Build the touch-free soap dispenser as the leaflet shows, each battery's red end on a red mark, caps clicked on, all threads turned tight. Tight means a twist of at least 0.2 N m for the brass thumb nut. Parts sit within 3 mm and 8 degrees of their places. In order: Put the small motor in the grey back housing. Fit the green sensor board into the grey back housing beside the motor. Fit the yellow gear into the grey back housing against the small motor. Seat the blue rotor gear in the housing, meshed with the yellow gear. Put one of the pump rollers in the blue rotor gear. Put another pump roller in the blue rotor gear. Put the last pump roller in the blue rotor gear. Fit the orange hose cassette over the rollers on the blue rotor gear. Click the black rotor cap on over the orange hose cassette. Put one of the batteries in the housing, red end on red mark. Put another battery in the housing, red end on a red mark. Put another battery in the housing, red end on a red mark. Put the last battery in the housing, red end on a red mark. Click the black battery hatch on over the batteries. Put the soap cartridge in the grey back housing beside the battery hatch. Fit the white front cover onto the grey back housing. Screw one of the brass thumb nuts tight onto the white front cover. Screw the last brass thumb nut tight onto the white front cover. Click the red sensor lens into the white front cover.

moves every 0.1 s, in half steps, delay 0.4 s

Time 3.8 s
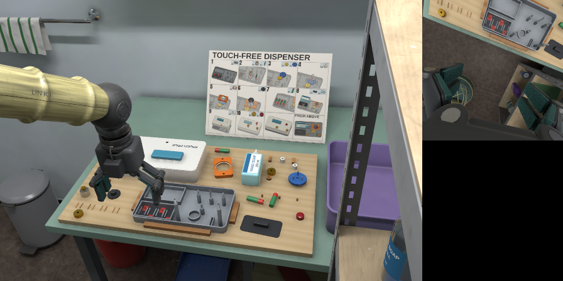C536 R442648416501600500599499484112e387528328

hold
B503500500
B510500502
B519500504
B529500505
B538500506
B546500508
R499500502 B553500509
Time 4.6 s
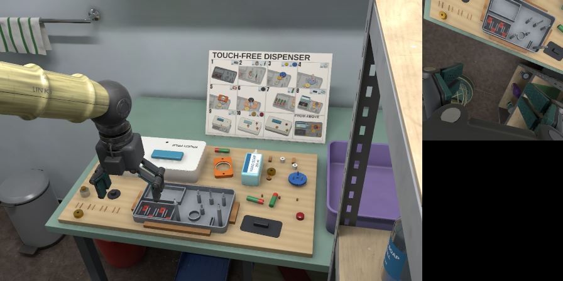C536 R442647420501600500599499484112e387528333

B558501510
B561501511
B563501510
B564501510
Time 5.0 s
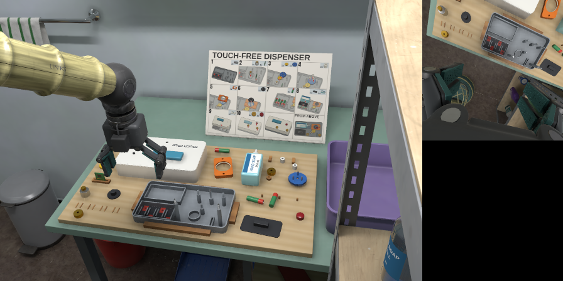C536 R442647443501600500599499486112e389528354

B563501510
B559501509
B555500508
B549500507
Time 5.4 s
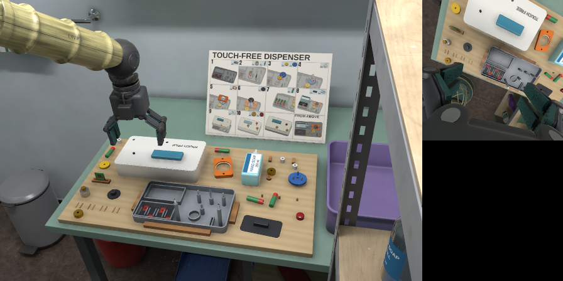C536 R438647475501600500599499490112e389528384

B542500508
B534500507
B524500505
B514500503
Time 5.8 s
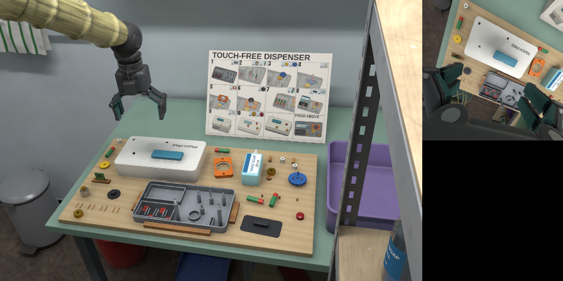C536 R436648503501600500600499492112e389528410

hold
hold
hold
hold
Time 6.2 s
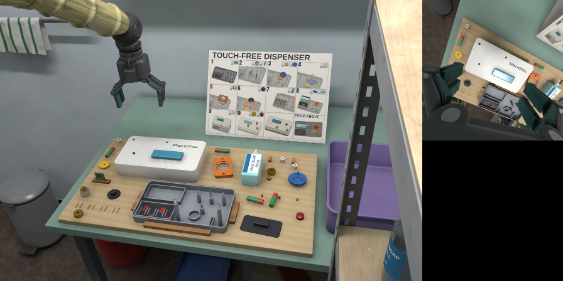C536 R434648516501600500600499494112e388528423

hold
hold
hold
hold
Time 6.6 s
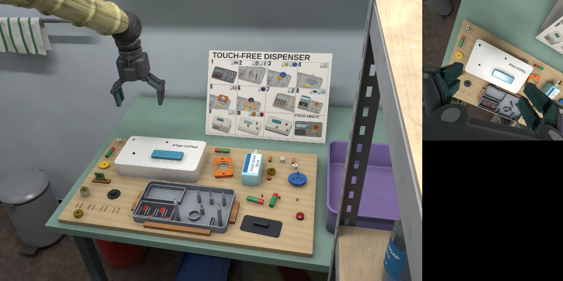C536 R434647516501600500600499494112e388528423

hold
R490490493500500500490
R476484483500500500460
R452506465500500500460
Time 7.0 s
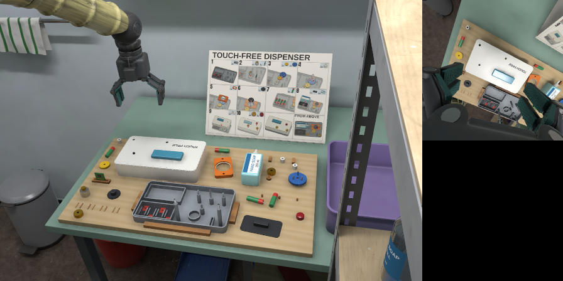C536 R434647516501600500600499494112e388528423

R431536451500500500460
R420556446500500500472
R415566440
R414568438
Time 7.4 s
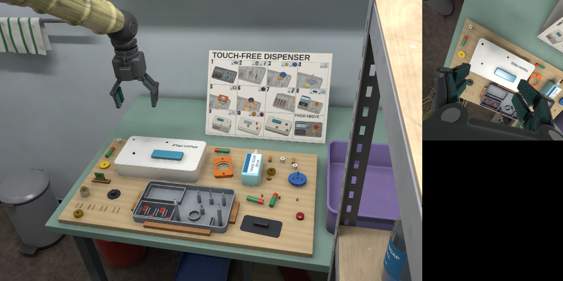C536 R428647512501600500600499494071e384525419

R414568438
R416570438
R417572441498500499500
R426570447e457512513
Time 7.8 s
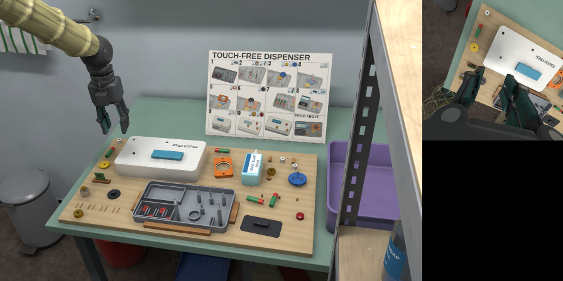C536 R410661499501600500600499494043e375522416

R436566455
R455556468
R476546481
R490534491
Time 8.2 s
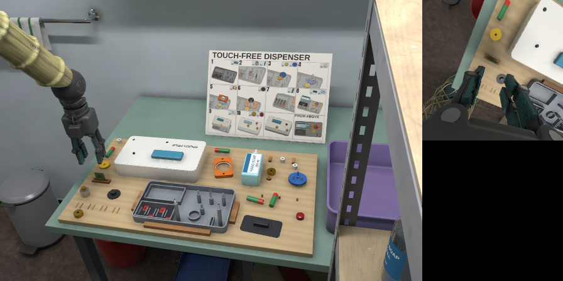C536 R392677486501600500600499494043e365523417

R497524497
R500512500
hold
hold
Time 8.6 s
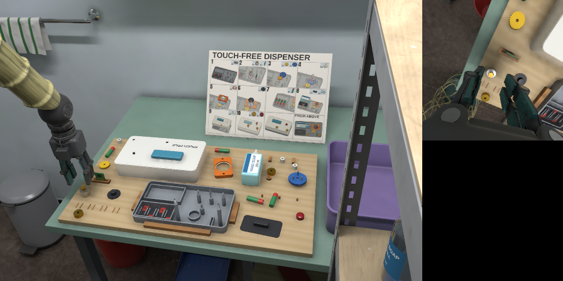C536 R385688481501600500600499494043e364527422

hold
hold
R498514501
R495530503502500501500
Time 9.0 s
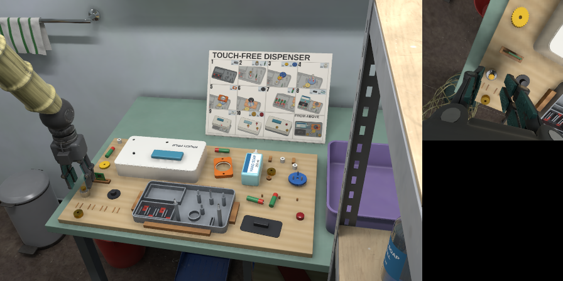C536 R385689481501600500600499494043e364528423

R497536503
R499534502
R498526499
R498516499
R501510498
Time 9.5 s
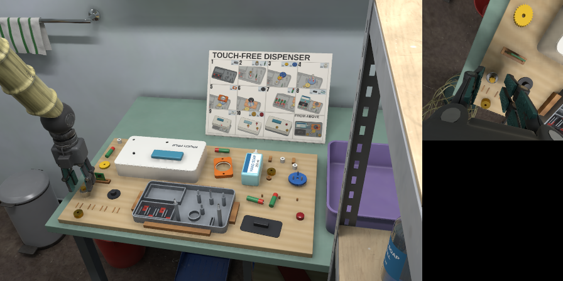C536 R385695482501600500600499494043e366531427

hold
R500500500
R498498499500500500470
hold
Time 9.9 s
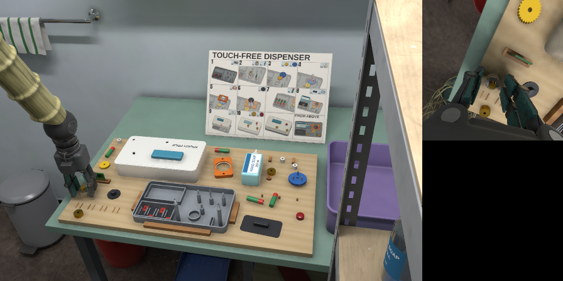C536 R385699482501600500600500494043e367533430

R500500500
hold
hold
hold
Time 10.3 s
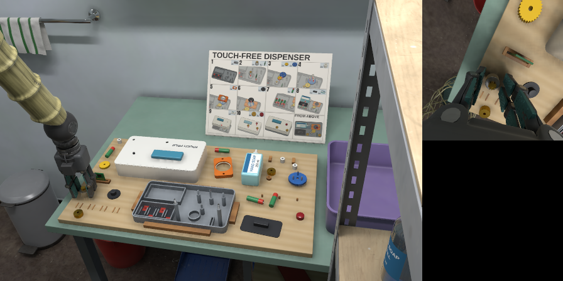C536 R385699482500600500600500494025e367533430

R500480500
R504458499500504500500
R522434490500510500500
R545420482500516500500
R577428472500524500500e517458449
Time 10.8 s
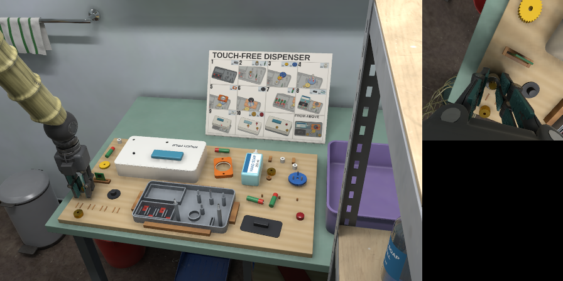C536 R385698482500600501600500494025e367532429

R602446465500528500500e530470461
R613466462498532499500
R618476459498536499500
R618478459498538499500
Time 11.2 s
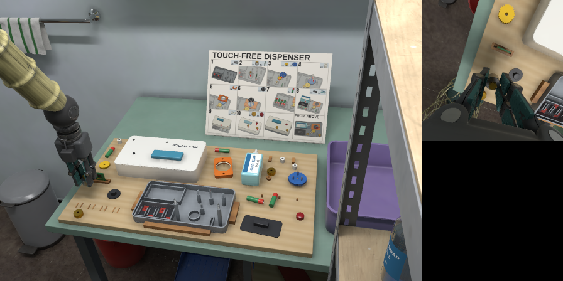C536 R395682478501600501598500482025e368523417

R618478457500538500500
R618478457501540498500
R618480457499540498500
R618482459499538498500e535506502
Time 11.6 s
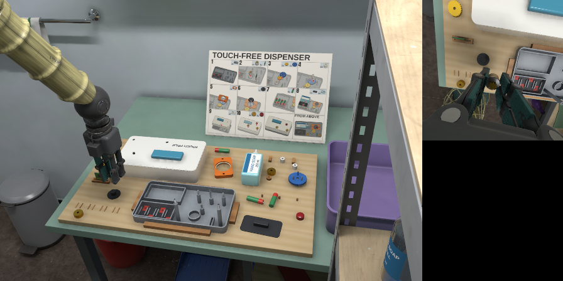C536 R421676469500600500590501457025e380519412

R618490459499536498500e540512507
R613516462499534498500e558522517
R602546465498530499500e573534529
R571572477499524498500
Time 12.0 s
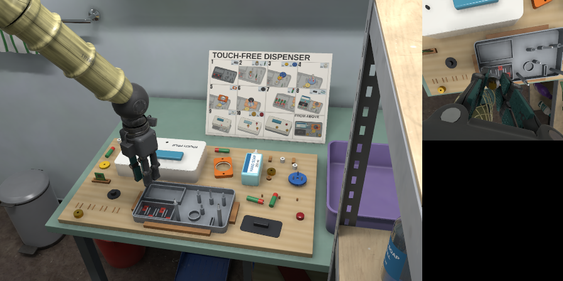C536 R447671459500600501573501432025e390519409

R537582488501518498500
R514568496501510498500
R503550497501504498500
R501532498
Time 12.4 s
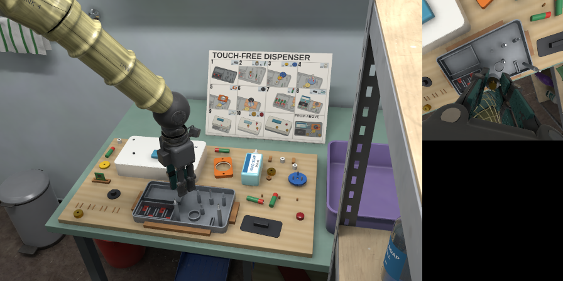C536 R468680452500600500556500417025e405526414

R498520501
R498510501
R498504499
hold
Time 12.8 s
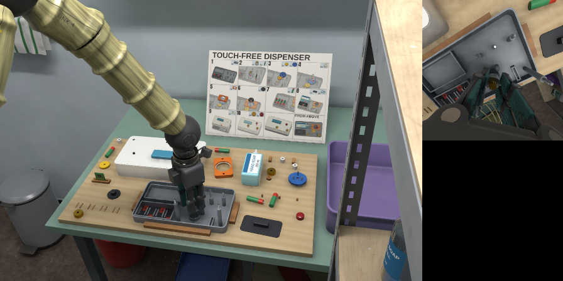C536 R470692451501600500552500415025e413532419

R500500500
R500500500
hold
hold
hold
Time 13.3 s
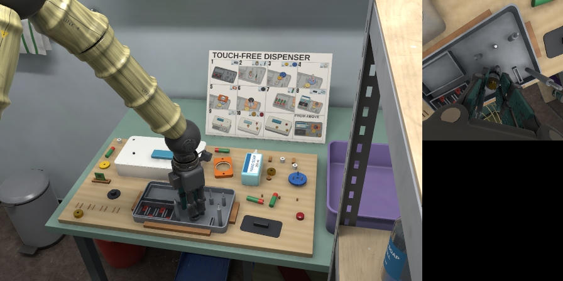C536 R470693451501600500552500415025e414533420

hold
R499504498
R497510497
R497512497
R498510499
R498508499
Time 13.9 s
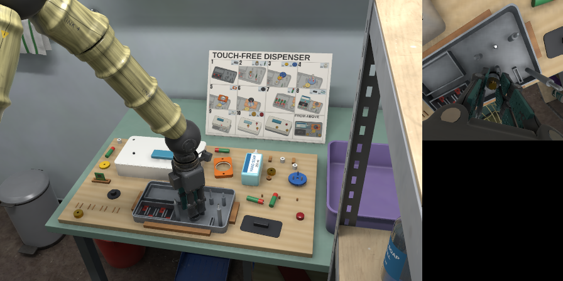C536 R470694451501600500552500415025e415533420

R498508499
R500508500
R500506500
hold
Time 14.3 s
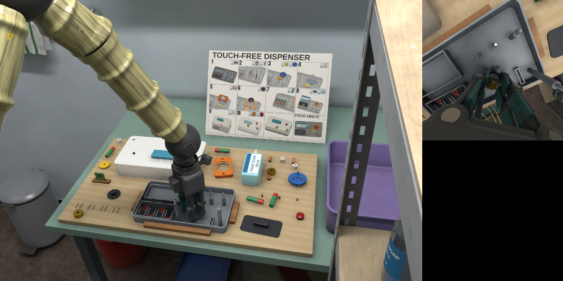C536 R469697451501600500552500415025e416534421

R498500499
hold
hold
R500500500498500499510
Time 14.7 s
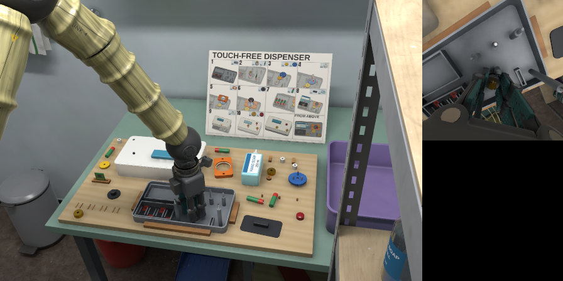C536 R470698451501600500552500415025e417535421

R500500500498500499506
hold
hold
hold
hold
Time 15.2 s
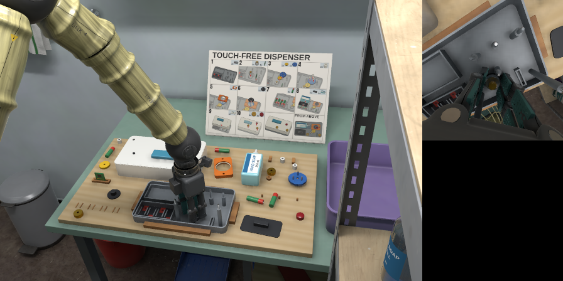C536 R470698451501600499552499415034e416536422

R498482499
R498464499
R498448499
R496436501500502500496
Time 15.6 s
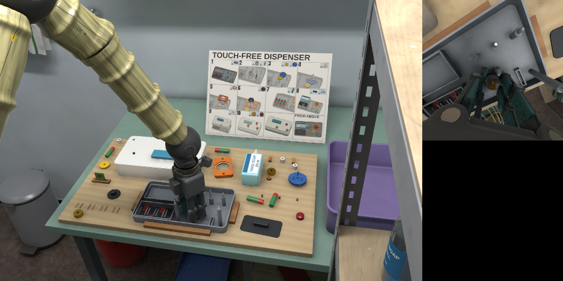C536 R470698451501600499552499415031e416536422

R488420505500506500500
R475412514500510500493e420462481
R444430534500518500500e402476501
R416460555499524502500e394494522
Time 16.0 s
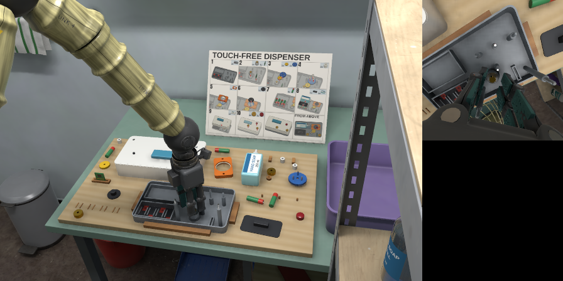C536 R469687451501600500552499414028e410530418

R403490564499530502500
R401508563500534500500
R399516562500536500500
R397516562499536502497
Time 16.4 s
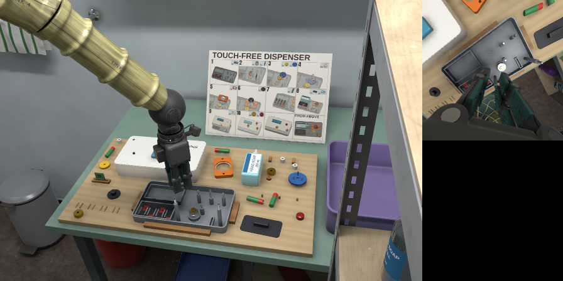C536 R458673458501600500540500409021e389524417

R398516564499536502500
R400518565502538501500e417530522
R398518564502536501500e457510504
R402518559501532502500e493496496
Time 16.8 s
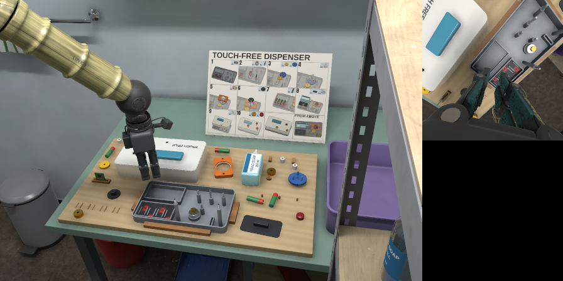C536 R436675472501600500514499401018e366530426

R414520554501526502500e506498500
R426526547499518502500e507506506
R446532535499512502500e513510512
R470534518502508501500e512512516
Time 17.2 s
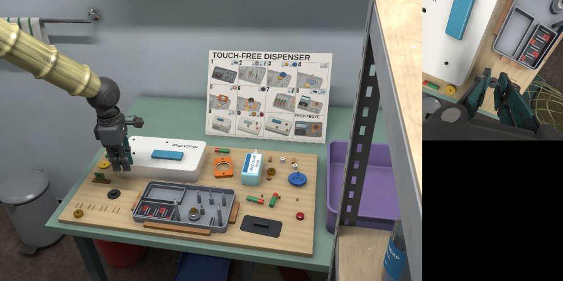C536 R414679486501600500487500401018e354533428

R490528507
R498520501
hold
R500504500
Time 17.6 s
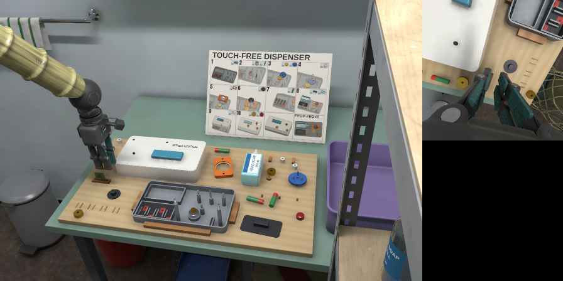C536 R402685494501600500477500403018e354536431

hold
hold
hold
R500512500
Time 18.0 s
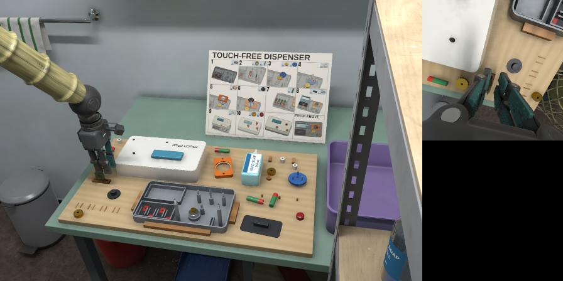C536 R401688494501600500477500403018e355537432

R501524498
R502528501
R502526501
R500522500
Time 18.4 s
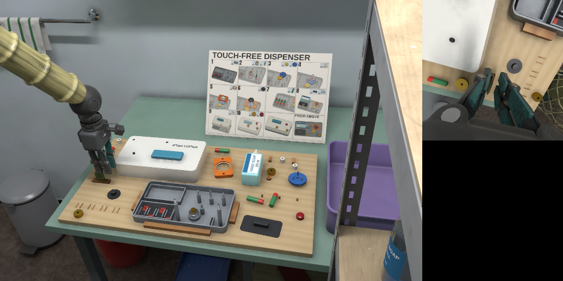C536 R401689494501600500477500403018e356538433

R498514499
R500506500
R501502498
hold
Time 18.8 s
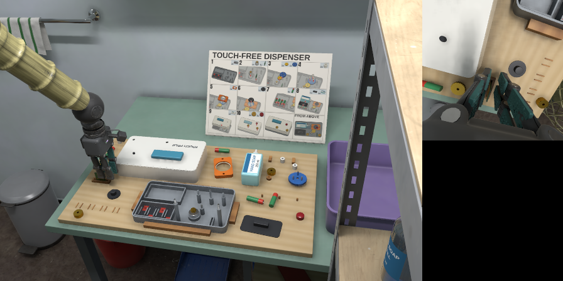C536 R402695494501600500477500403018e358540436

hold
R500500500501500498482
hold
hold
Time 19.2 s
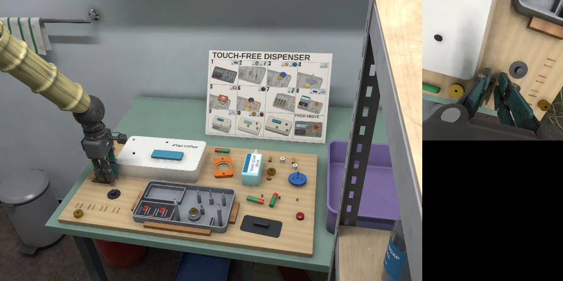C536 R402696494501600500477500403018e359541437

hold
hold
hold
R498480499
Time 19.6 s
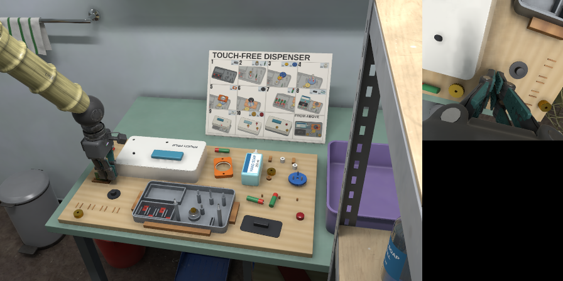C536 R402696494501600501477501403002e358541437

R503460497500496500500
R525442486500486500500
R549434473499474502500
R574442459499464502500
R593458450498456499500
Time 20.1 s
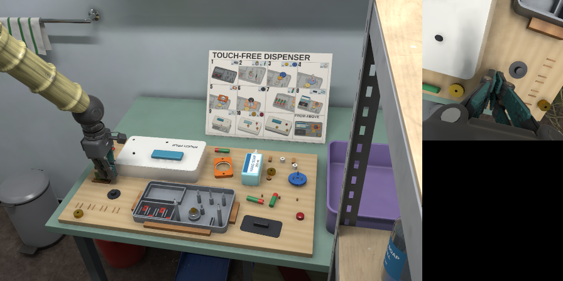C536 R402694494501600501477501403002e357538434

R603470446498450499500
R606478443498446499500
R608482442500442500500
R606482443500438500500
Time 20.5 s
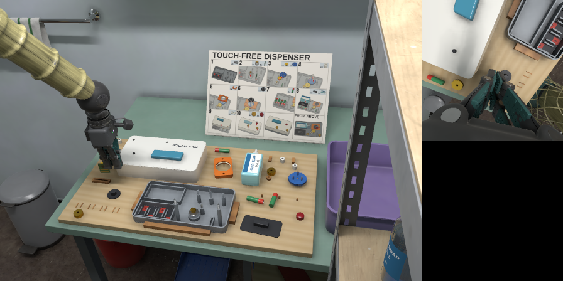C536 R415681487501600501500501400002e372528424

R606482443499438498500
R606480443499440498500
R606480443499440498500
R606484441501442498500
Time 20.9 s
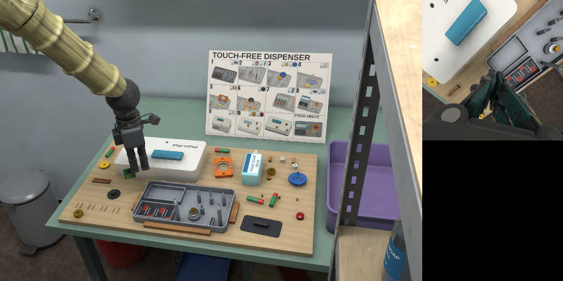C536 R438676474500600501541501409002e399522412

R606500443500446500500
R598522447498450499500
R576550461499460498500
R551568475499468496500
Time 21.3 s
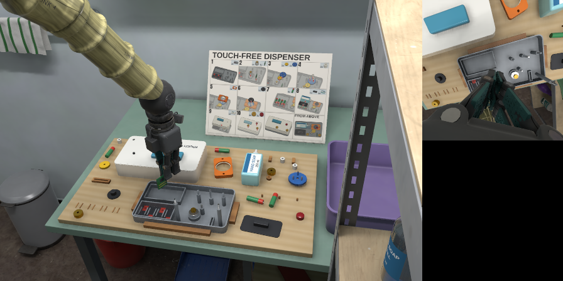C536 R462672462500600501578500437002e422521396

R524566488499478498500
R507552496501488498500
R501532498501494498500
R498516499
